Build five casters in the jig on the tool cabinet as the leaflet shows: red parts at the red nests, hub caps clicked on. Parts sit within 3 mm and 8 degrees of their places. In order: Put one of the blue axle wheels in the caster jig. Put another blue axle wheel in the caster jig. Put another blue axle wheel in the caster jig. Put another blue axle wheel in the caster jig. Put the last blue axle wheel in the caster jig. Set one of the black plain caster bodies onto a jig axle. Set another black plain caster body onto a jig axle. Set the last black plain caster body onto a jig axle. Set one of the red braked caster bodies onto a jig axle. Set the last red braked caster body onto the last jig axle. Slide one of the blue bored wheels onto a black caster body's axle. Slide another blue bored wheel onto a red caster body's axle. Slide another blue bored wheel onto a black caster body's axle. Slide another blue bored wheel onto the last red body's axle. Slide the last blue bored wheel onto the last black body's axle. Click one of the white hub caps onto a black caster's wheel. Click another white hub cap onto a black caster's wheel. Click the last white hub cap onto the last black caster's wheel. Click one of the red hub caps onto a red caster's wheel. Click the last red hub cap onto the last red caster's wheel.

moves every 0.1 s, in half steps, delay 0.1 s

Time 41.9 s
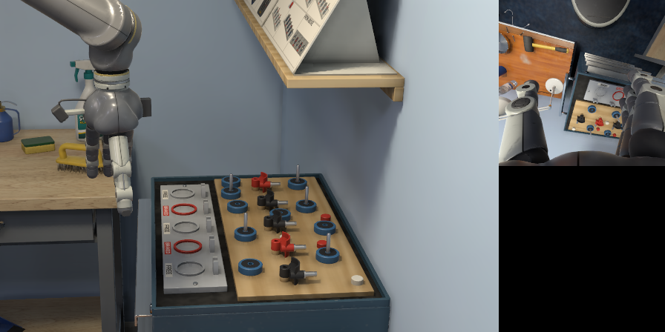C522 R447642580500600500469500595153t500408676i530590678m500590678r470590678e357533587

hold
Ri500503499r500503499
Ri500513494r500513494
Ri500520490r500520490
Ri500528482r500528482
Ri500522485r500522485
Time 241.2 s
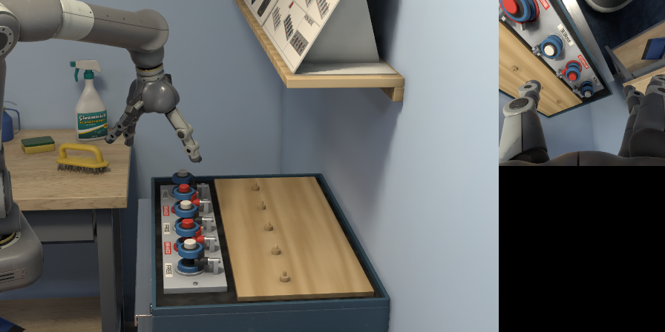C522 R455659684509597521412498547153t500409676i530621660m500591678r470622660e391576591

Ri500505496
R500500500
Ri500503497
hold
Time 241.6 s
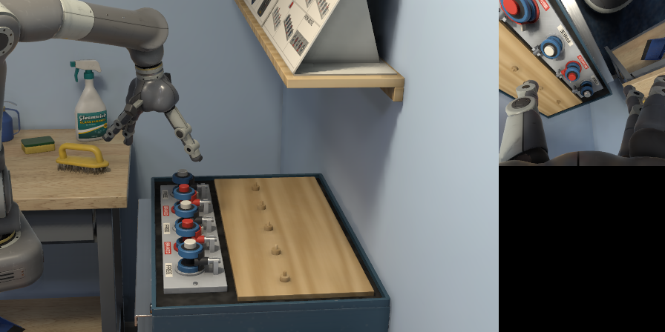C522 R455659684509597521412498547153t500407676i530625657m500591678r470622660e391576592

Ri500499500
hold
hold
Ri500501500
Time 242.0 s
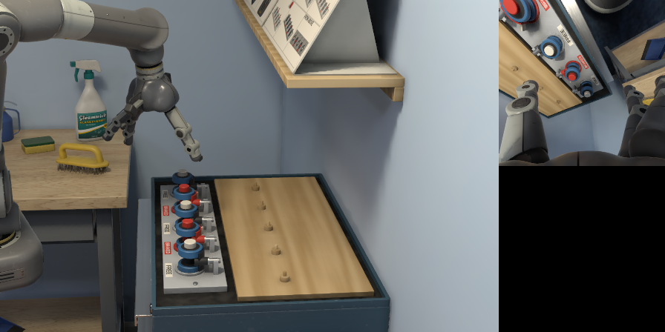C522 R455659684509597521412498547153t500407676i530624657m500591678r470622660e391576592

Ri500500501
Ri500500501
Ri500499501
hold
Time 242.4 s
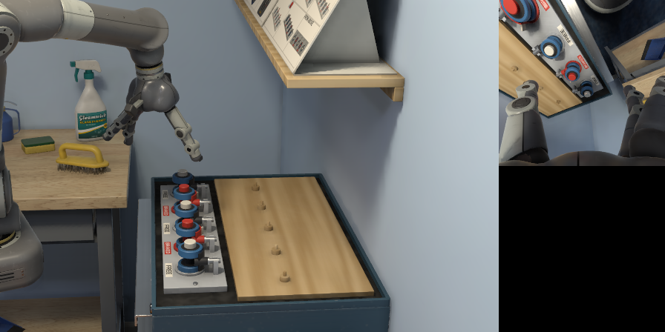C522 R455659684509597521412498547153t500407676i530624657m500591678r470622660e391576592

hold
hold
hold
hold
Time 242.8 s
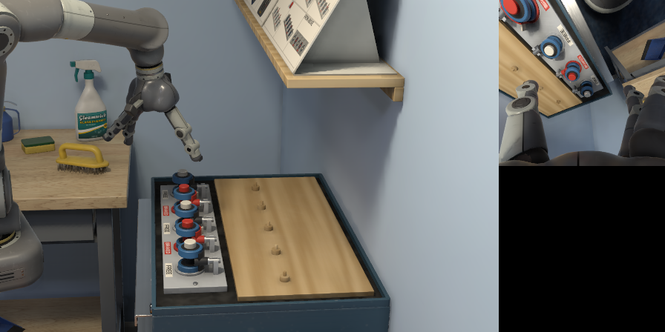C522 R455659684509597521412498547153t500407676i530624658m500591678r470622660e391576592

done
